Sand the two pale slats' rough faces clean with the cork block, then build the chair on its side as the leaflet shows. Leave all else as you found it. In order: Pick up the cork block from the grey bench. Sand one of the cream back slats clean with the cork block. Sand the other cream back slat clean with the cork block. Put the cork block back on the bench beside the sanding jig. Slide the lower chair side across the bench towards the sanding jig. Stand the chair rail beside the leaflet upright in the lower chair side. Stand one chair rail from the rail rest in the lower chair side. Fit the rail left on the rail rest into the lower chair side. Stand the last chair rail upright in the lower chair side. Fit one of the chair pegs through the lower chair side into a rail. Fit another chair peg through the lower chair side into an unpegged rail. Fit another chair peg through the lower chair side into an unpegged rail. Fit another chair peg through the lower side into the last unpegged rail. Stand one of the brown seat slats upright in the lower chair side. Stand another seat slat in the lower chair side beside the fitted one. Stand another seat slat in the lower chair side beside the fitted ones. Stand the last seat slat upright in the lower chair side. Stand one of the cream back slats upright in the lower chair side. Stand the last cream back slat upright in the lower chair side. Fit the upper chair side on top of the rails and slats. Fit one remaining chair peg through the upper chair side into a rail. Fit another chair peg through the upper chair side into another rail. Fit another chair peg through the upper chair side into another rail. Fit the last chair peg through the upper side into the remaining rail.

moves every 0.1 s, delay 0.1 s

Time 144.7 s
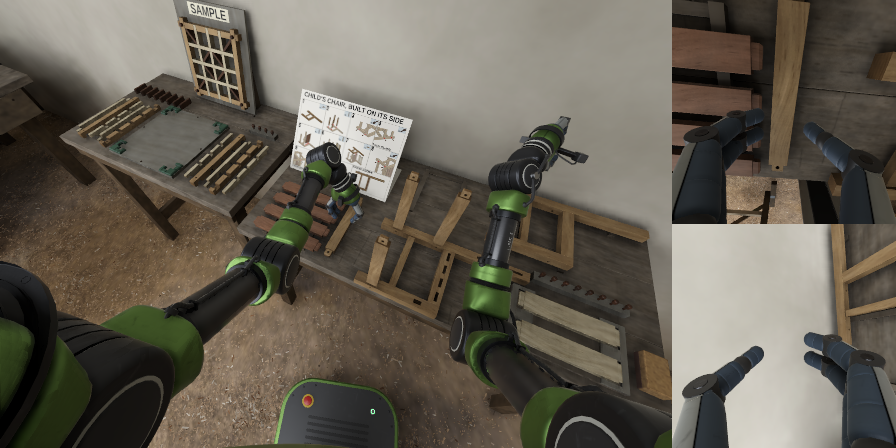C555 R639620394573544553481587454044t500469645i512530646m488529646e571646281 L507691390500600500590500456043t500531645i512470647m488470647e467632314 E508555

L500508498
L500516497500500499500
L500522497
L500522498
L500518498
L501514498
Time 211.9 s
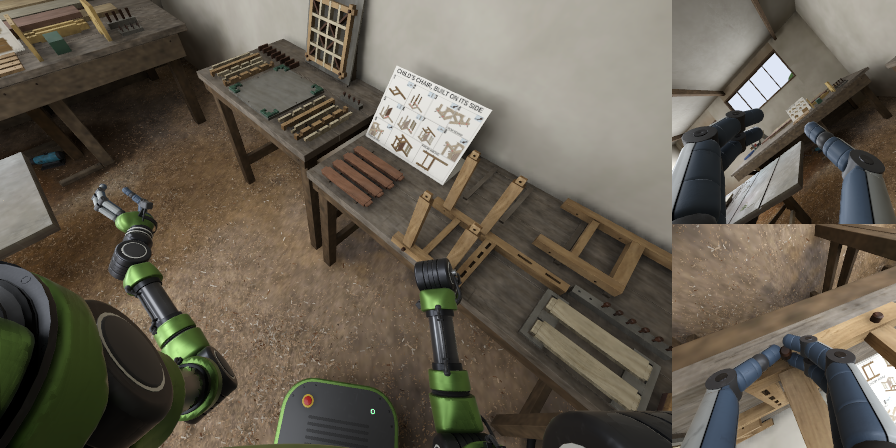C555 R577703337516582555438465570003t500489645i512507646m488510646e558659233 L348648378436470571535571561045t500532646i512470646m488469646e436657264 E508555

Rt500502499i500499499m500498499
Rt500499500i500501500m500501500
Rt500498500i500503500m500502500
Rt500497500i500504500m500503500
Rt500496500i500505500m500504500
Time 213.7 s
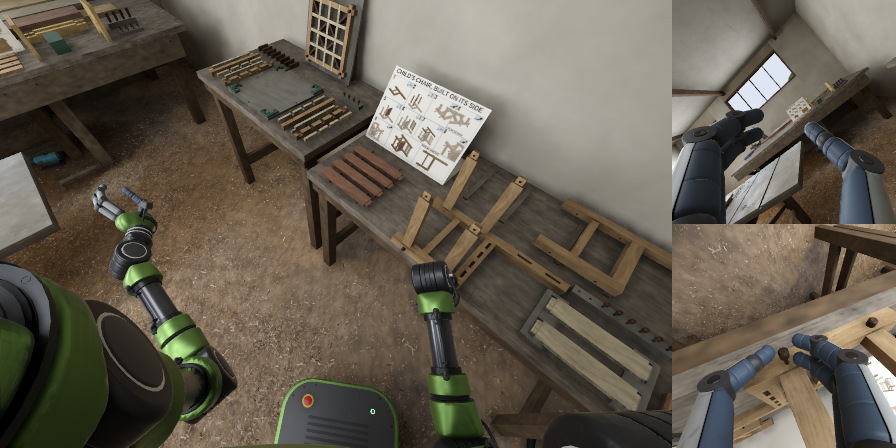C555 R574703335516582555438465570018t500482645i512517647m488517647e558659230 L348648378436470571535571561045t500532646i512470646m488469646e436657264 E508555

R491497506502492498500
R494497508502493499500
R499498508
R503499506
R506499505
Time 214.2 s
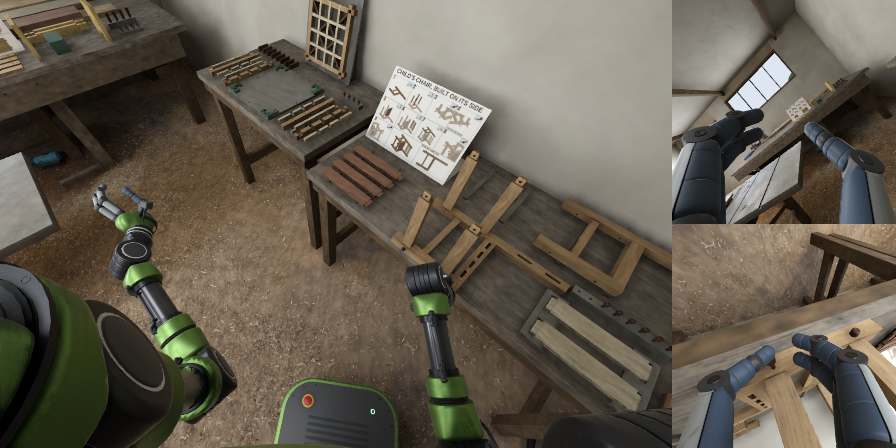C555 R572702338513580558431465563018t500482645i512517647m488517647e558659231 L348648378436470571535571561045t500532646i512470646m488469646e436657264 E508555

R507499505
R506499504
R505499504
R505499503
R504499502
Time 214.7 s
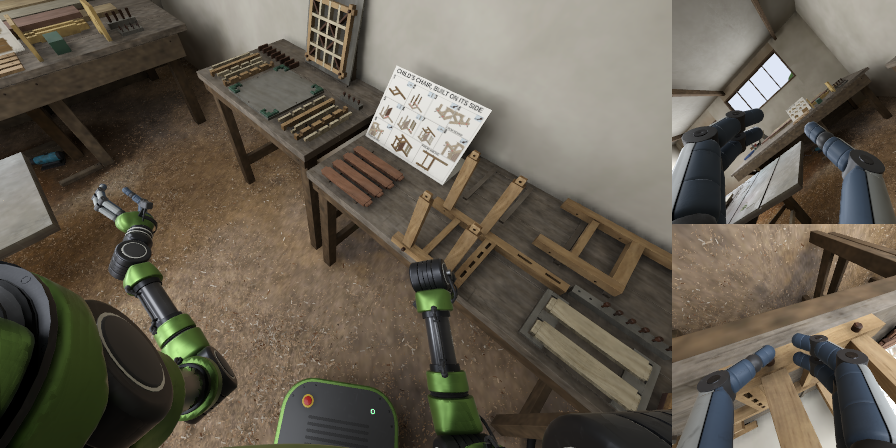C555 R574702340513580558431465563018t500482645i512517647m488517647e558659233 L348648378436470571535571561045t500532646i512470646m488469646e436657264 E508555

R503499501
R501499500
R498499497t500500501
R494499493
R489500488
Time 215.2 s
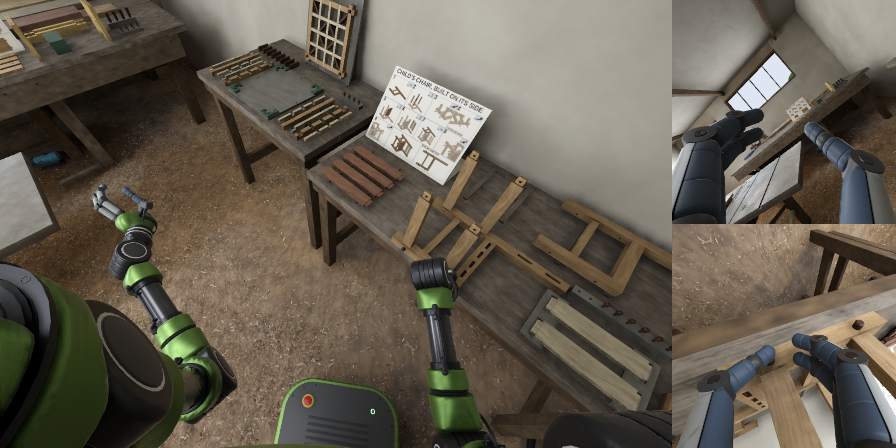C555 R574702340513580558431465563018t500482646i512517647m488517647e558659232 L348648378436470571535571561045t500532646i512470646m488469646e436657264 E508555

R487500487
R490500489
hold
hold
hold
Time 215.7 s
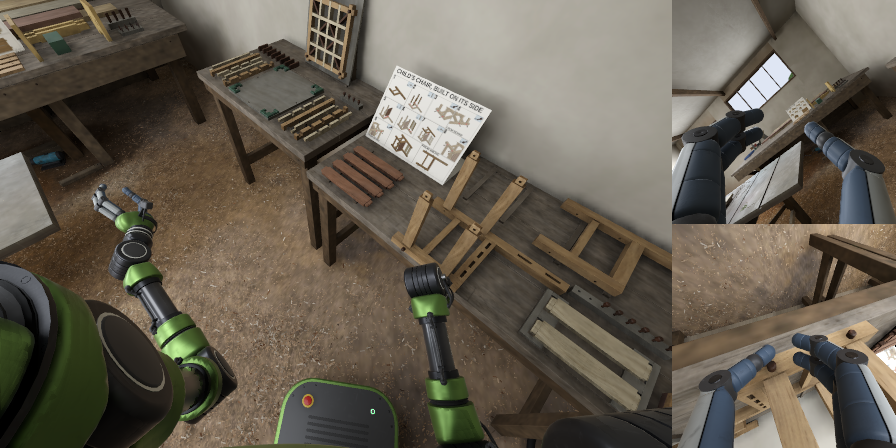C555 R570702336513580558431465563018t500482646i512517647m488517647e558659229 L348648378436470571535571561045t500532646i512470646m488469646e436657264 E508555

hold
R500497493502504500500
R501495488503509500500
R506493485505515501500
R513492486507519502500
R519491487508522502500
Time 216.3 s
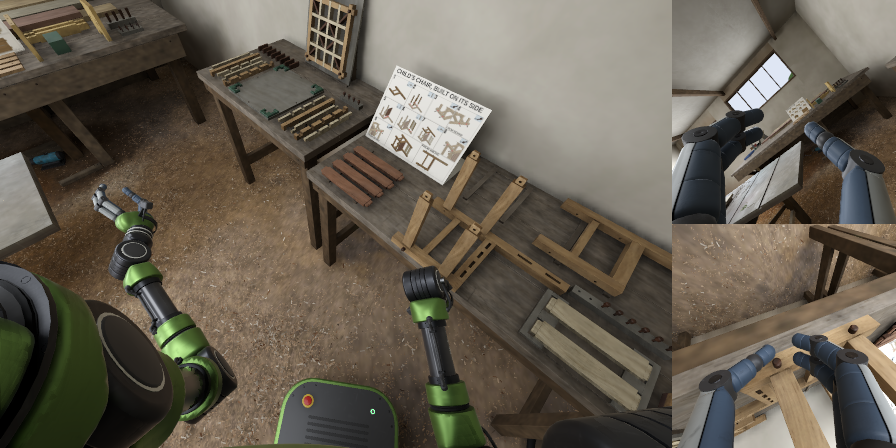C555 R571700333519578560439462569018t500482646i512517647m488517647e559658226 L348648378436470571535571561045t500532646i512470646m488469646e436657264 E508555

R521491487508523502500
R522491487508523501500
R522491487509523501500
R523492487509523501500
R523492487509523501500
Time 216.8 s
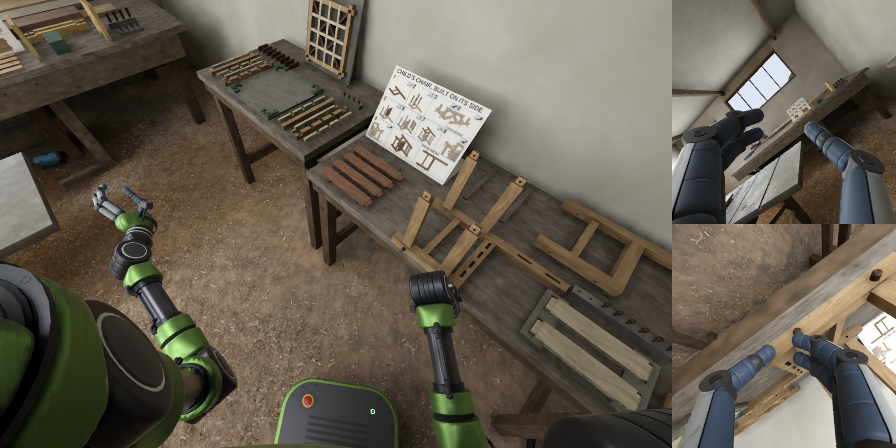C555 R580696328537571560465451580018t500482646i512517647m488517647e558658223 L348648378436470571535571561045t500532646i512470646m488469646e436657264 E508555

R524493489509523500500
R525494490509523500500
R526495491510522500500
R527496492511522500500
R528497494511522500500
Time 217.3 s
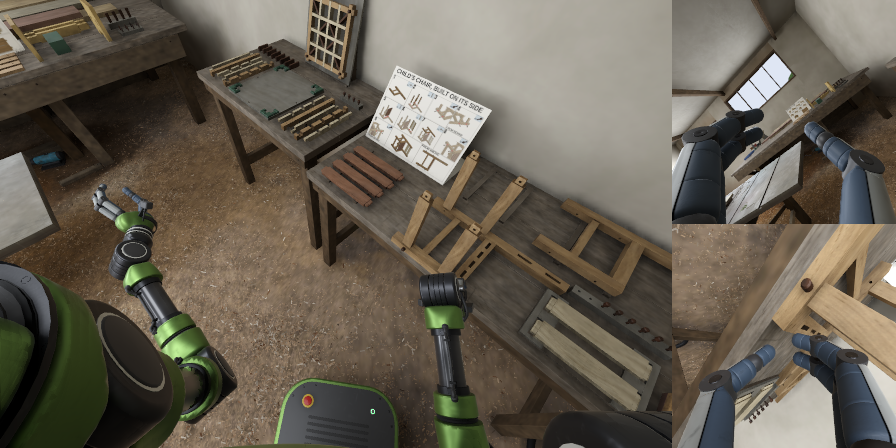C555 R591694324556564553492440580018t500482646i512517647m488517647e557658222 L348648378436470571535571561045t500532646i512470646m488469646e436657264 E508555

R530498497512522500500
R532499500512521500500
R534501502513521501500
R536502504513520501500
R538503504514520501500
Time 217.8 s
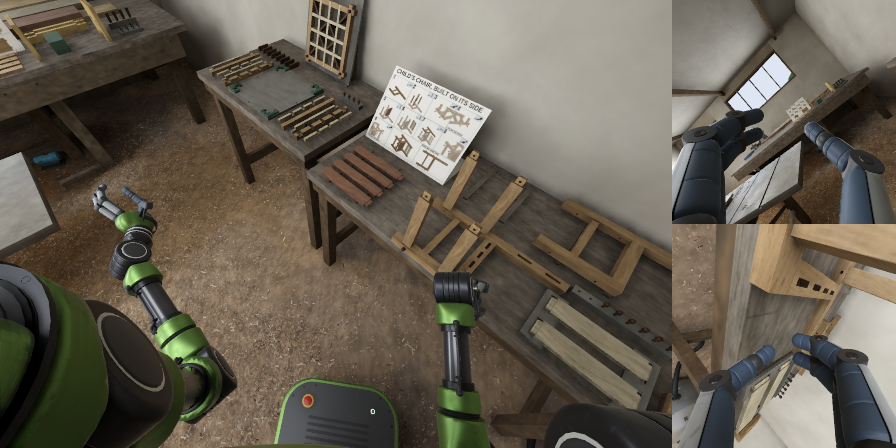C555 R605693323571555543516427566018t500482646i512517647m488517647e556658226 L348648378436470571535571561045t500532646i512470646m488469646e436657264 E508555

R540504505514520502500
R541503505514520503500
R542503505514520504500
R543501504514520505500
R543500501513520506500
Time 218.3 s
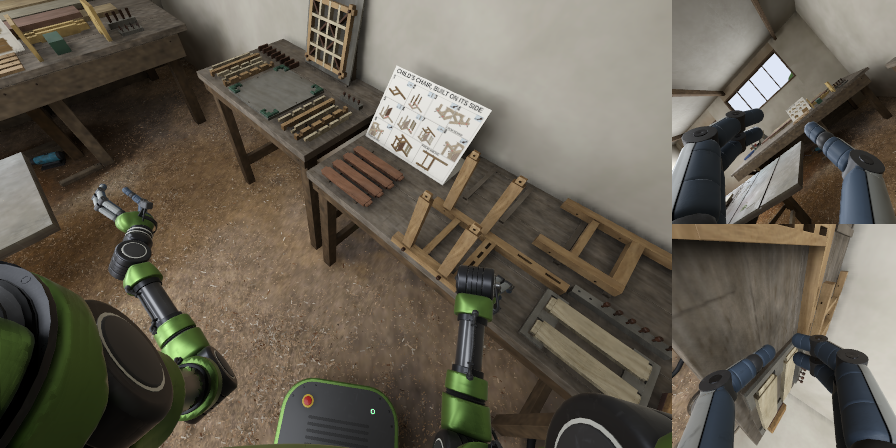C555 R624695326581551530538416540018t500482646i512517647m488517647e557659235 L348648378436470571535571561045t500532646i512470646m488469646e436657264 E508555

R543499498513519506500
R541498496512519507500
R539497493512519508500
R536495490512519510500
R534492488512519511500
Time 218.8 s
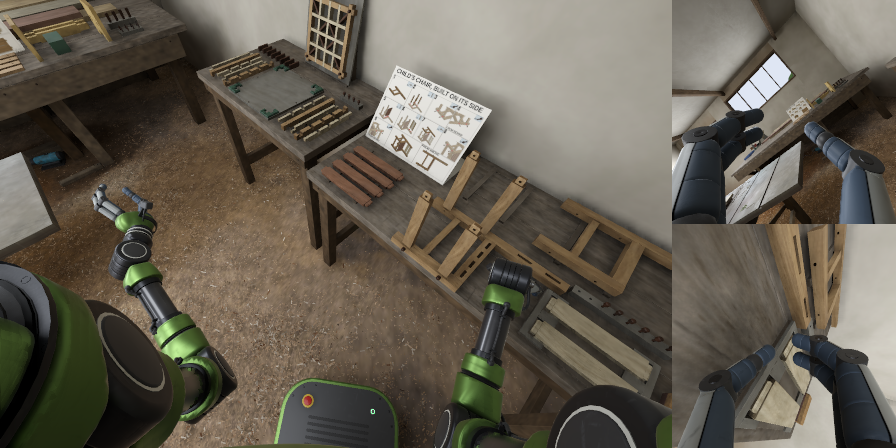C555 R641694324581556516555417511018t500482646i512517647m488517647e561659243 L348648378436470571535571561045t500532646i512470646m488469646e436657264 E508555

R531490485511518512500
R528488483511518513500
R524485480512516514500
R522482478513515513500
R524481478515513509500
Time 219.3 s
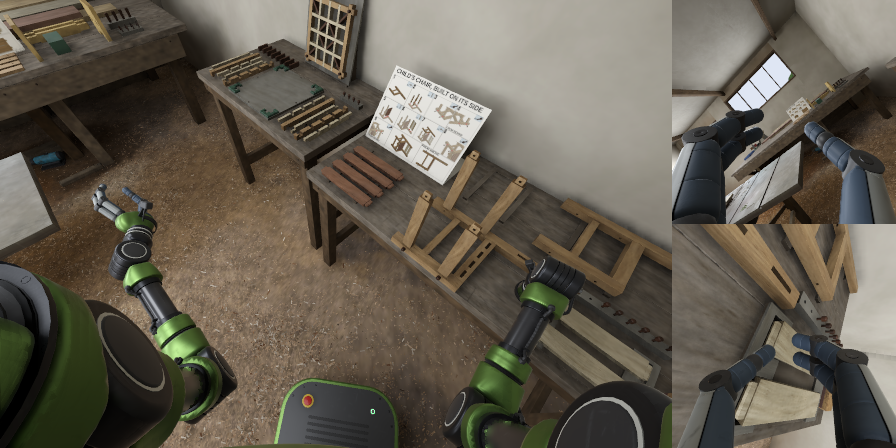C555 R652689317572569508569430482018t500482646i512517647m488517647e567658247 L348648378436470571535571561045t500532646i512470646m488469646e436657264 E508555

R528482480517511504500
R533488485517511496500
R537493490515512489500
R539499495512514485500
R538501496511516485500
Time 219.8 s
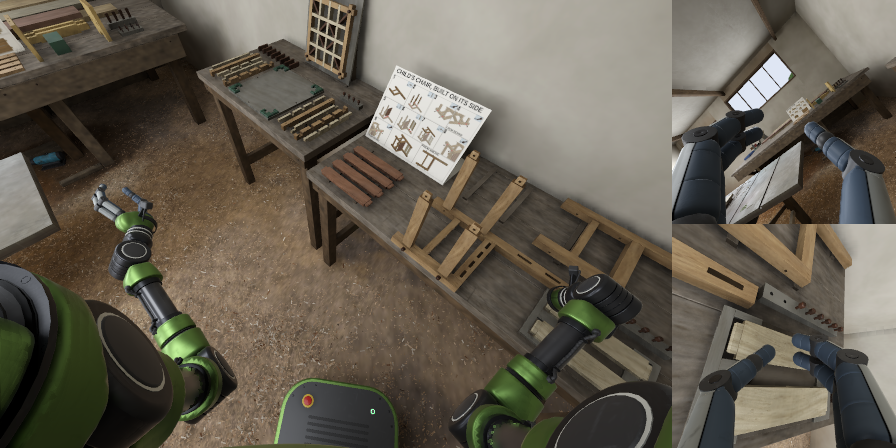C555 R665685312575565510562434457018t500482646i512517647m488517647e568658246 L348648378436470571535571561045t500532646i512470646m488469646e436657264 E508555

R536502497510517486500
R533501496511518488500
R530502496511519490500
R526502497512520492500
R523503498513520494500
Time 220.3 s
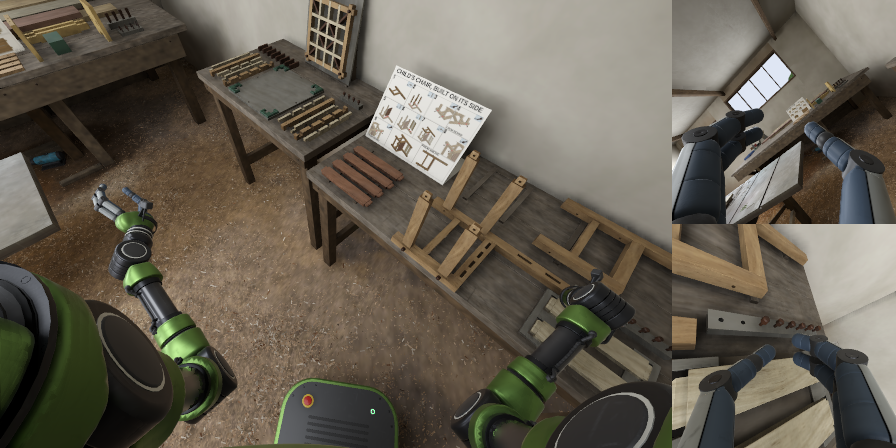C555 R679685310587550497536434434018t500482646i512517647m488517647e571657247 L348648378436470571535571561045t500532646i512470646m488469646e436657264 E508555

R520502500514520496500
R517503501515519497500
R515504502516518499500
R513504503516518500500
R511504504517518502500
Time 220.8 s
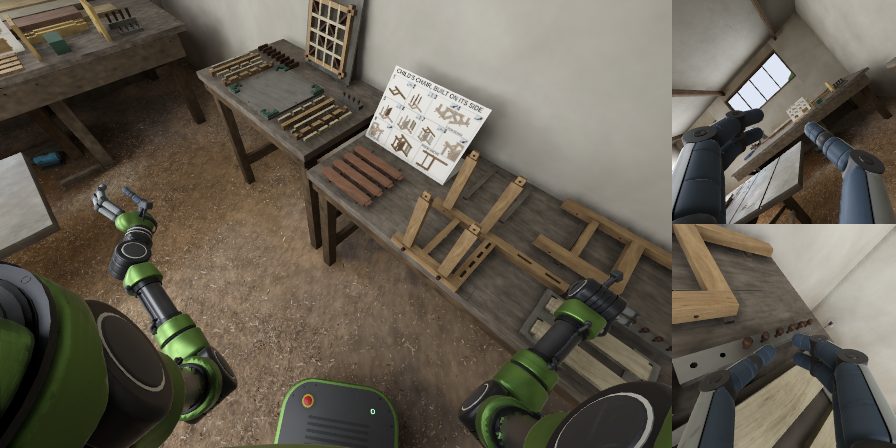C555 R688687310585549481509451413018t500482646i512517647m488517647e575656251 L348648378436470571535571561045t500532646i512470646m488469646e436657264 E508555

R510504506517517502500
R508505507517516503500
R507505508518516504500
R506504509518516504500
R506504511519515504500
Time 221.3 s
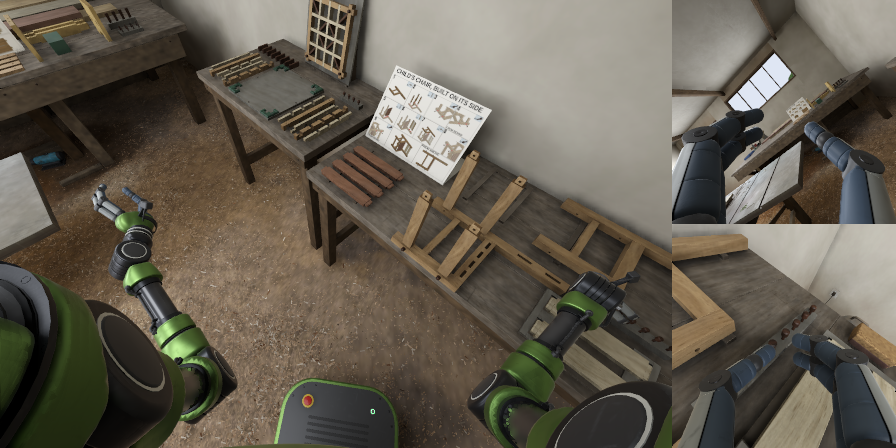C555 R692689313577559475488475404018t500482646i512517647m488517647e580654255 L348648378436470571535571561045t500532646i512470646m488469646e436657264 E508555

R505504513519515505500
R505504514519514505500
R504503514518513505500
R502503510513509504500
R501500505
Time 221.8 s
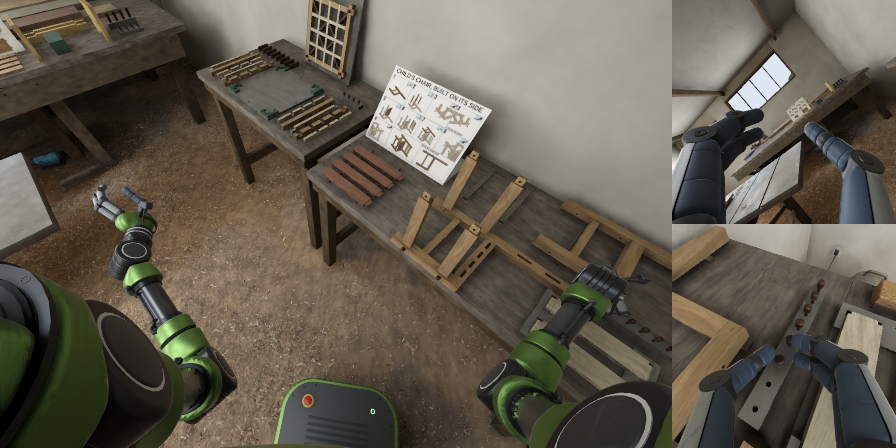C555 R693691319568569476470497405018t500482646i512517647m488517647e584652259 L348648378436470571535571561045t500532646i512470646m488469646e436657264 E508555

hold
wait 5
R499500499
hold
hold
hold
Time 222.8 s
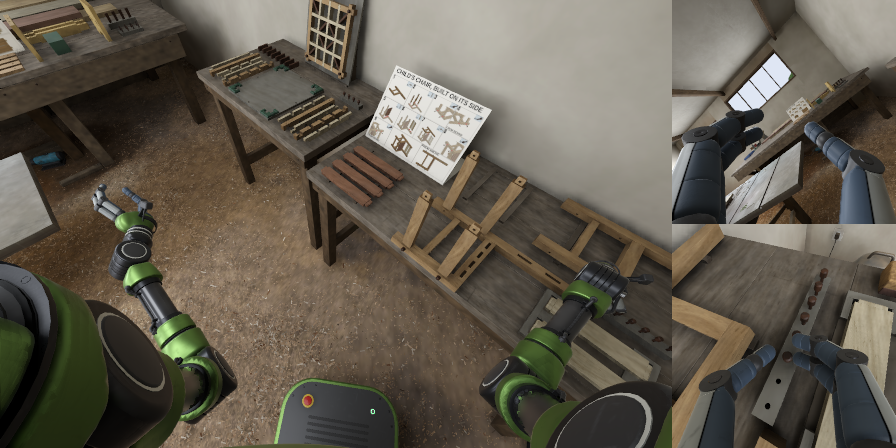C555 R693692319567571477468500405018t500482646i512517647m488517647e584652259 L348648378436470571535571561045t500532646i512470646m488469646e436657264 E508555

R499504499
R499509499500500499500
R499513499
R499513499
R499511499
R500508499
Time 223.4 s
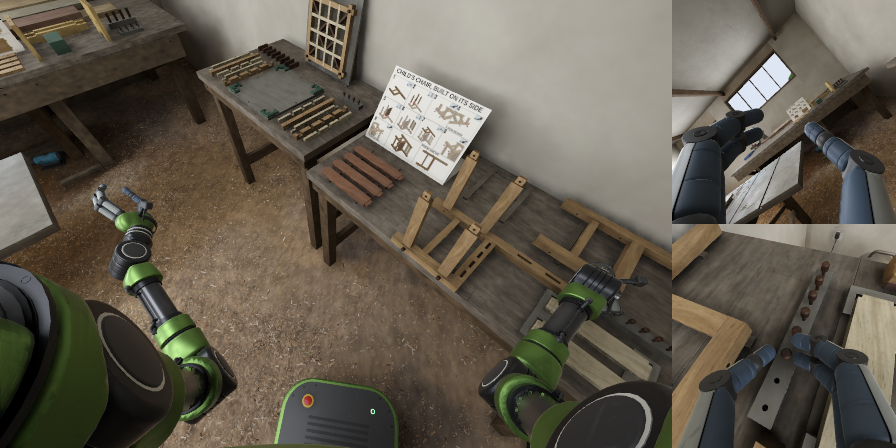C555 R693696319567570477468500405018t500482646i512517647m488517647e584652259 L348648378436470571535571561045t500532646i512470646m488469646e436657264 E508555

R500504499
hold
hold
R500500499
Rt500505499i500496500m500496500
Rt500506499i500495500m500495500
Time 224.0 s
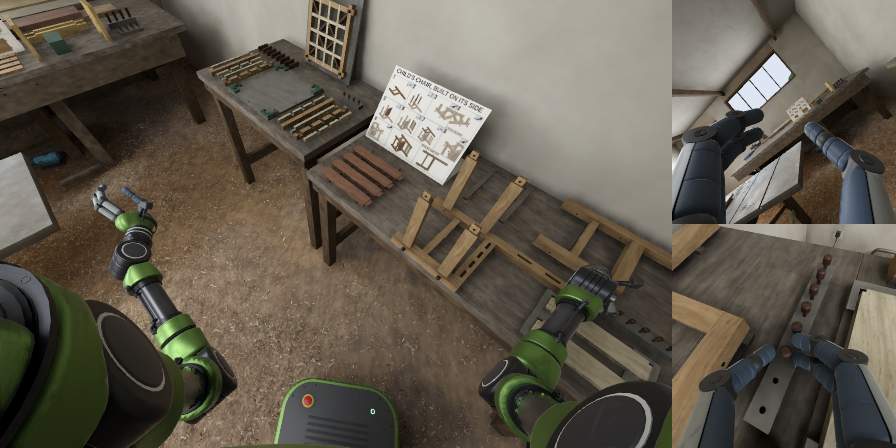C555 R693698319567570477468500405017t500483646i512516647m488516647e584652259 L348648378436470571535571561045t500532646i512470646m488469646e436657264 E508555

Rt500506500i500495500m500495500
Rt500505500i500495500m500495500
Rt500505500i500495500m500495500
Rt500500499i500499500m500497500
Rt500504498i500497498m500497498
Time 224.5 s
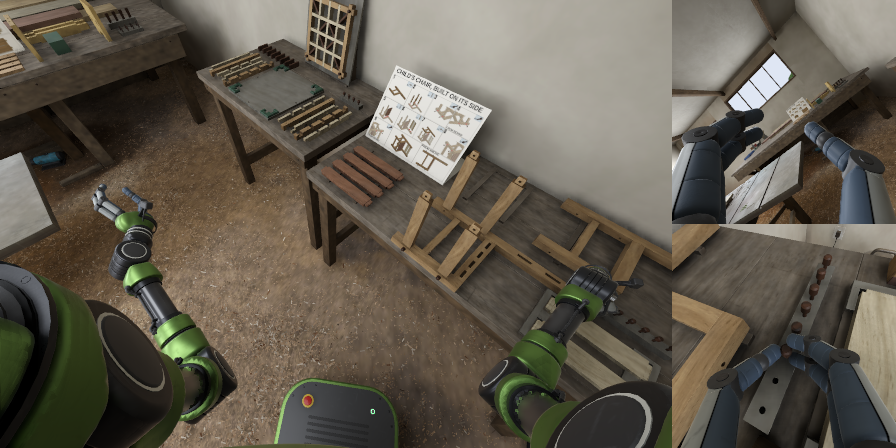C555 R693698319567570477468500405006t500488646i512511647m488512647e584652259 L348648378436470571535571561045t500532646i512470646m488469646e436657264 E508555

R501500499t500507496i500495497m500494497
Rt500511496i500493497m500493497
Rt500507498i500496499m500495498
Rt500505498
hold
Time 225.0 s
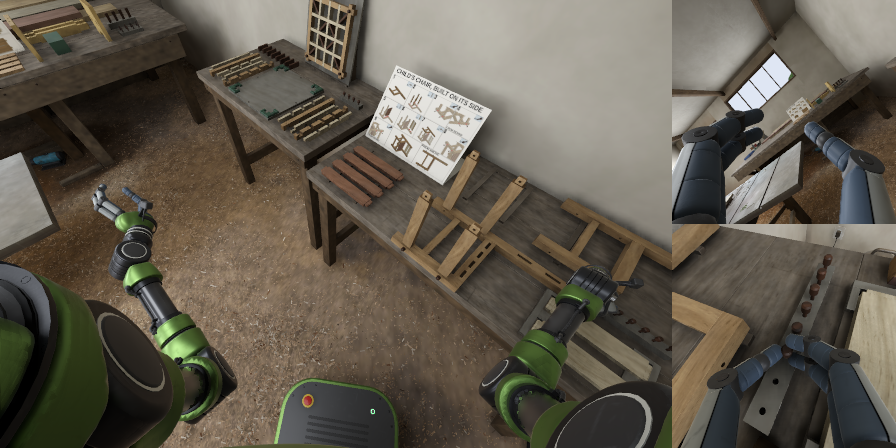C555 R693698319567570477468500405004t500490645i512511646m488511646e584652259 L348648378436470571535571561045t500532646i512470646m488469646e436657264 E508555

hold
R500497499499500497500
R500495499498500494500
R500494499497500491500
R501494499497500491500
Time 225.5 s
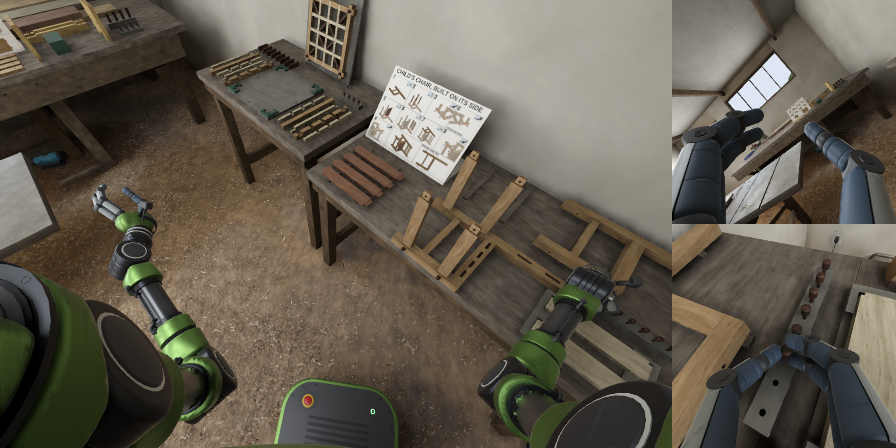C555 R693697319571566476468500405004t500490645i512510646m488511646e583652259 L348648378436470571535571561045t500532646i512470646m488469646e436657264 E508555

R502494498498500493500
R504494497
R503493497
R503492497
R502488498
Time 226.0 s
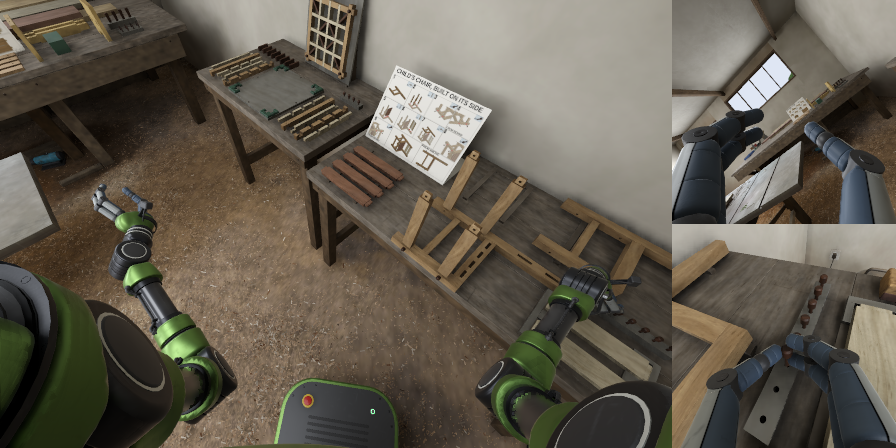C555 R694694319575561475468500405004t500490645i512511647m488511646e583653259 L348648378436470571535571561045t500532646i512470646m488469646e436657264 E508555

R501486499
R500488499
hold
hold
hold
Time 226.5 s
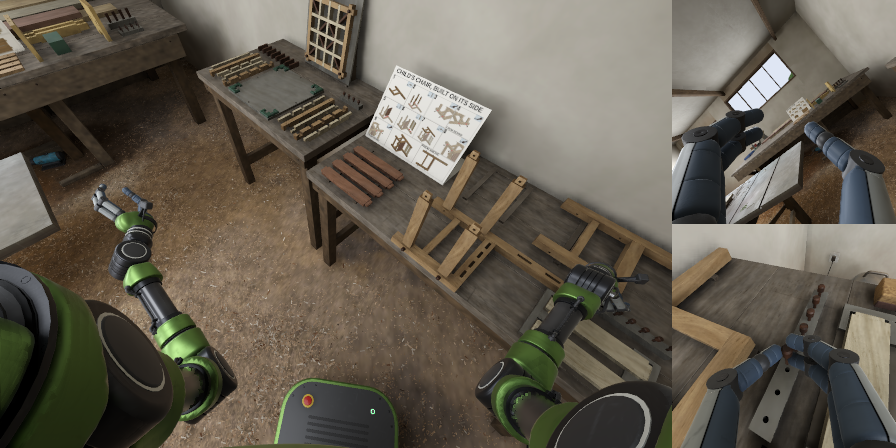C555 R695690318575562475468500405004t500490645i512511647m488511646e583653259 L348648378436470571535571561045t500532646i512470646m488469646e436657264 E508555

Ri500495497
hold
R488498501500499503500
R467496503500496507500
R448494504501493512500
R437493505501492514500
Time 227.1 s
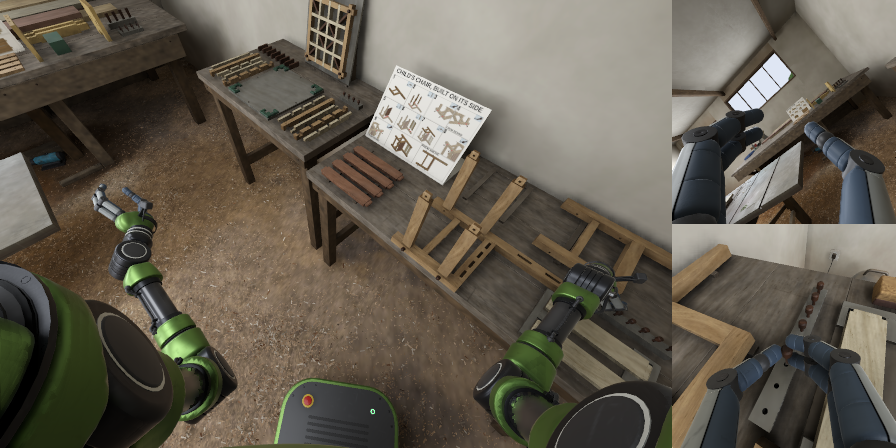C555 R689690319572565477470499404003t500490645i512510646m488511646e578654256 L348648378436470571535571561045t500532646i512470646m488469646e436657264 E508555

R434492505501492515500i500495498m500495498
R433493506501492516500t500506498i500494498m500494498
R434493506501492516500t500507497i500493497m500493497
R434493506501491516500
R434493505501491516500
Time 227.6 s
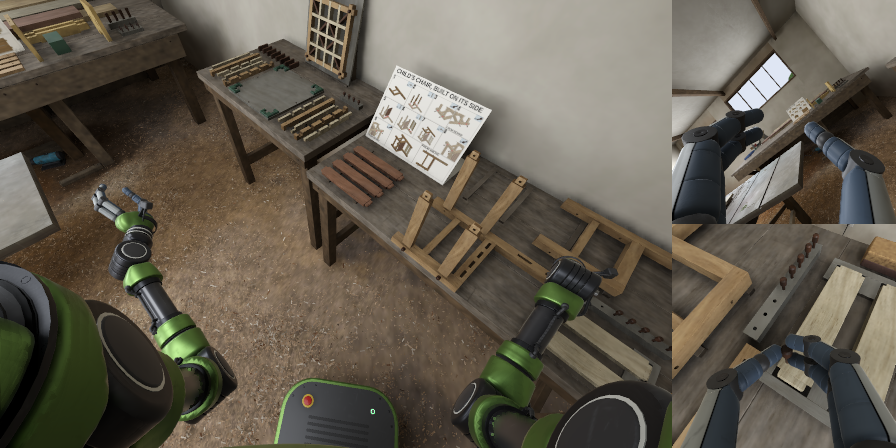C555 R661687322559579486483495402003t500490645i512510646m488510646e568658248 L348648378436470571535571561045t500532646i512470646m488469646e436657264 E508555

R434493505501492516500
R434494506501492517500
R434494506501492517500
R434494506501491516500
R434494506500491516500
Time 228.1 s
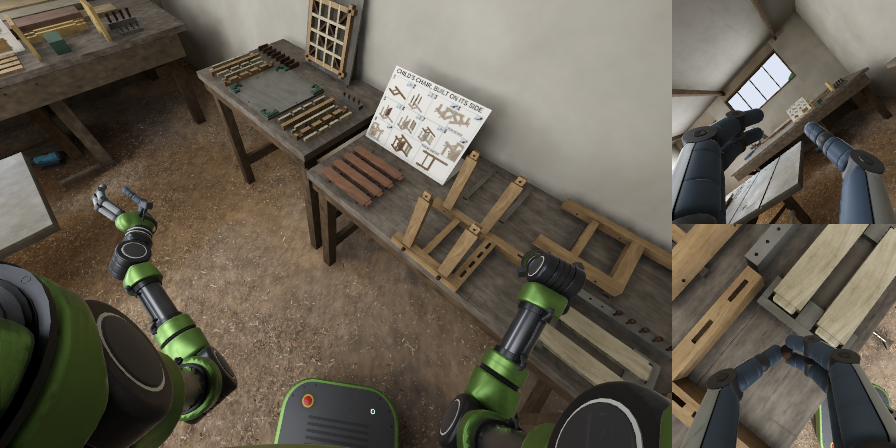C555 R633685325541591494497494400003t500490644i512510646m488510646e562659243 L348648378436470571535571561045t500532646i512470646m488469646e436657264 E508555

R434494506500492516500
R434494506501492517500
R446495504501493514500
R467496502
R486498500
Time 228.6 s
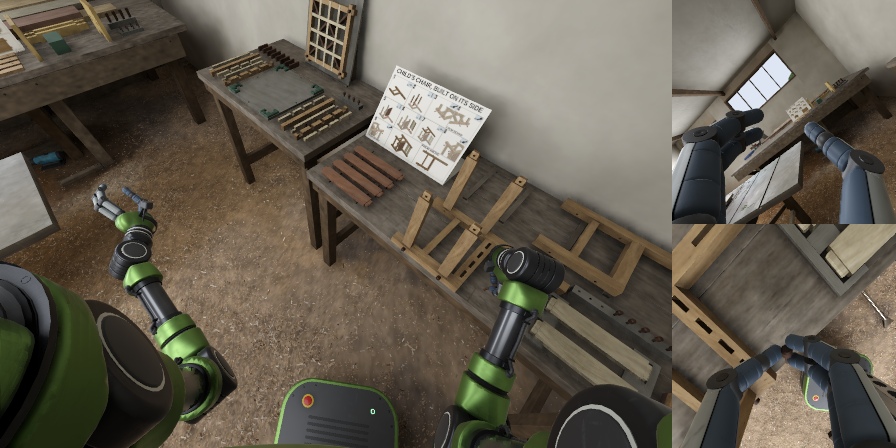C555 R606683328521598498510496401003t500490644i512510646m488510646e559659239 L348648378436470571535571561045t500532646i512470646m488469646e436657264 E508555

Rt500506498i500495498m500494498
Rt500504499i500496499m500496499
R500500500500500501500
hold
Rm500495498 B503497500
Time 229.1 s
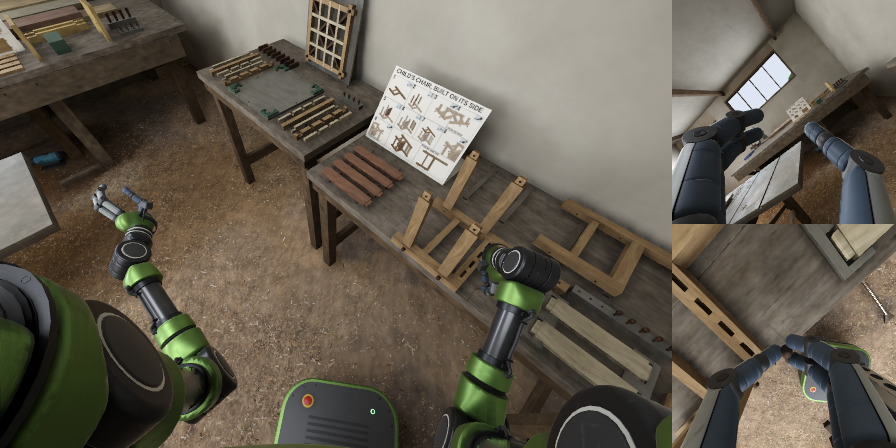C555 R604682328519598498511496401004t500490645i512510646m488511646e559659240 L348648378436470571535571561045t500532646i512470646m488469646e436657264 E508555

B508491500
B514483500
B519476500
R504502500 B524470500
B529464500
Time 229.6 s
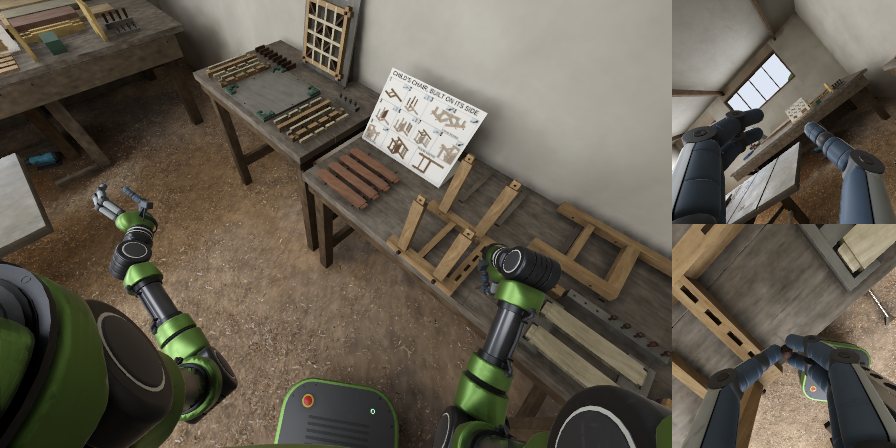C555 R605682328519598498511496401004t500490645i512510646m488511646e562659241 L349648378436470571535571561045t500532646i512470646m488469646e439657266 E508555

B534459500
B537455500
B540451500
B543447500
B545445501
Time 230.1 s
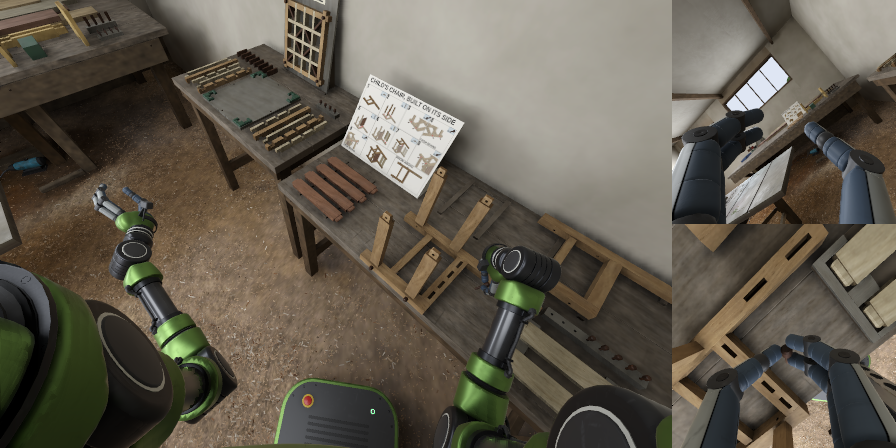C555 R604682328519598498511496401004t500490645i512510646m488511646e563659242 L349648378436470571535571561045t500532646i512470646m488469646e440657266 E508555

B546444501
B546444500
B546444500
B544446500
B542448500
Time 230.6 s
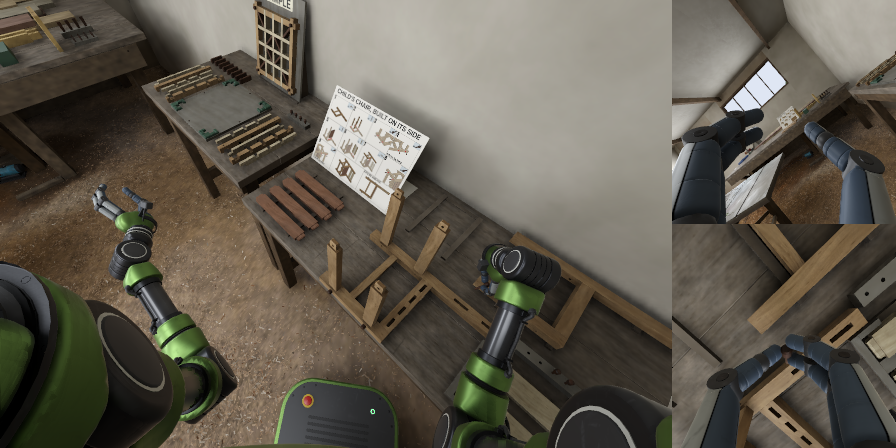C555 R604683328519598498511496401004t500490645i512510646m488511646e562659241 L348648378436470571535571561045t500532646i512470646m488469646e439657266 E508555

B540451500
B537455500
B533460500
B529465500
B524471500
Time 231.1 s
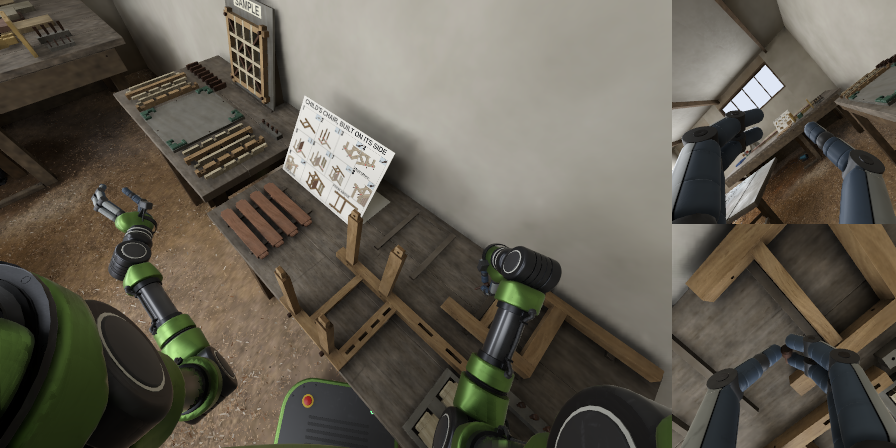C555 R604683327519598498511496401004t500490645i512510646m488511646e560659240 L348647378436470571535571561045t500532646i512470646m488469646e437657265 E508555

B518478500
B513484500
B507491500
hold
hold
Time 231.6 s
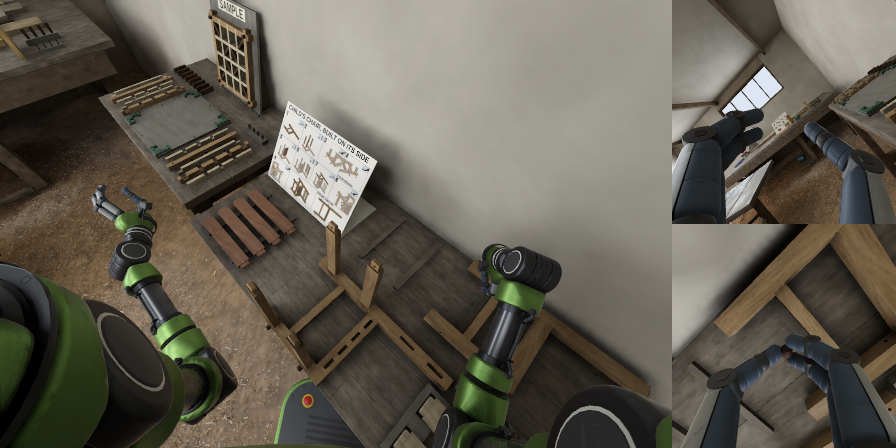C555 R603683327519598498511496401004t500490645i512510646m488511646e558659239 L348647377436470571535571561045t500532646i512470646m488469646e435657263 E508555

hold
hold
hold
hold
hold
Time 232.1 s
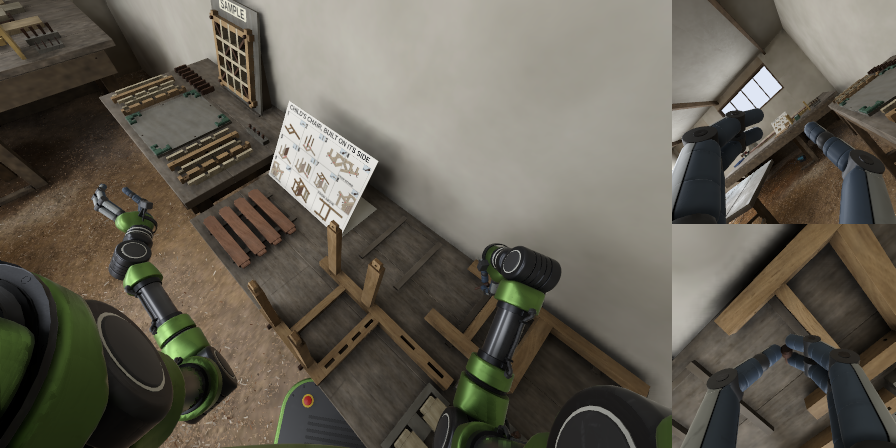C555 R604683328519598498511496401004t500490645i512510646m488511646e559659239 L348648378436470571535571561045t500532646i512470646m488469646e436657264 E508555

hold
hold
R481503506498494505500
R461507513496489510500
R445509518495485514500
